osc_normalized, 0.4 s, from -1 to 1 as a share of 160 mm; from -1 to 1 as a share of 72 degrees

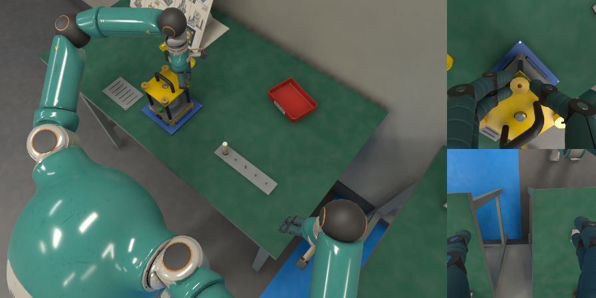R 322 -427 203, 1 1 -100, 0 100 1, 126, tips 0 -75 146, 12 74 147, -12 74 147. L 509 162 152, 0 0 -100, -76 -65 0, 20, tips 0 19 145, 12 -18 146, -12 -19 146. Base. Camera 98 -376 968, 33 31 -89, 65 -76 -2

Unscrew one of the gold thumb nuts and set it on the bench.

[0.000, 0.000, 0.000, 0.000, 0.000, 0.000, -1.00, 0.000, 0.000, 0.000, 0.000, 0.000, 0.000, 0.000, 0.000, 0.000, -0.002, 0.010, -0.001, 0.001, -0.003, -0.420, 0.66, 0.000, 0.007, 0.000, 0.000, -0.007, 0.001, 0.000, 0.000, 0.000, 0.000, 0.000, 0.000]
